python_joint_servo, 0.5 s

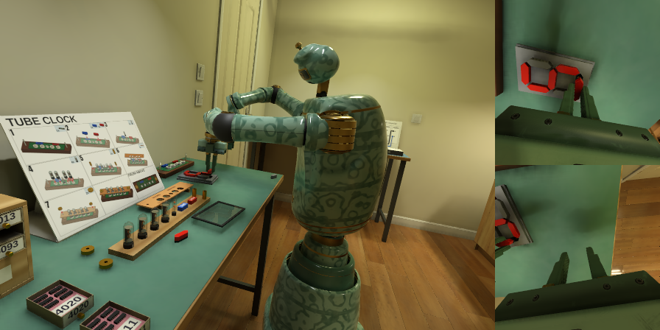R joints 137 55 -124 119 132 -92 87, 453 -263 123, 1 1 -100, -6 -100 -1, 34. L joints 99 -3 -90 74 120 -108 17, 504 -76 53, 0 -1 -100, -100 7 0, 13. Torso joints 231. Base. Camera 287 1031 365, 6 -97 -24, -99 -9 11
right.servo_j([2.395, 0.967, -2.159, 2.080, 2.297, -1.600, 1.526])
right.gripper.move(0.034)
left.servo_j([1.723, -0.044, -1.568, 1.296, 2.100, -1.883, 0.305])
left.gripper.move(0.013)
torso.move(0.231)
base.move(0.000, 0.000, 0.000)

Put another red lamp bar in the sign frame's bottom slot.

right.servo_j([2.394, 0.965, -2.159, 2.079, 2.298, -1.600, 1.527])
left.servo_j([1.689, 0.003, -1.538, 1.344, 2.053, -1.827, 0.280])
left.gripper.move(0.008)
